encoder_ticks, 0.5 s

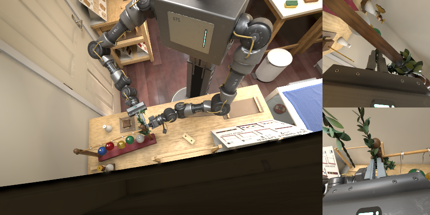R joints 61 40 -105 104 20 -8 -118, 562 -58 278, 54 81 -21, 83 -55 0, 7. L joints 27 5 -72 72 31 -5 -34, 594 -88 193, 83 -56 -3, 27 35 90, 7. Torso joints 921. Base. Camera 655 252 1104, -25 -30 -92, -51 85 -14
2741,2508,850,3228,2274,1961,703,7,2352,2109,1225,2873,2399,1991,1665,7,921,0,0,2048

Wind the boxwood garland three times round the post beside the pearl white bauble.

2741,2509,850,3228,2274,1962,704,4,2376,2101,1160,2837,2480,1992,1460,6,921,0,0,2048
